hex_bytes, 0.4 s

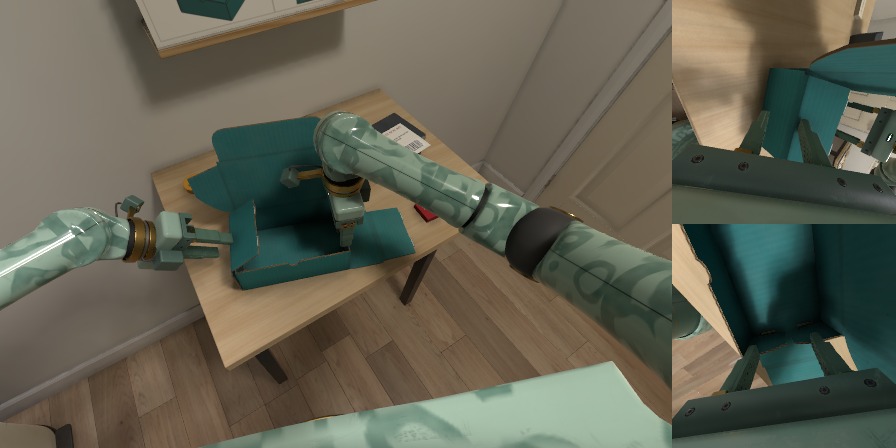R 10 517 359, -1 100 3, -22 -3 98, 70. L -218 522 312, 65 68 34, 68 -72 15, 41. Base. Head -10 55. Camera 595, 0 82 57, 100 0 0

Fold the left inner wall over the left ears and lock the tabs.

7F68068018008008005DF7D28D79019DB81E85AA2E800800800800800
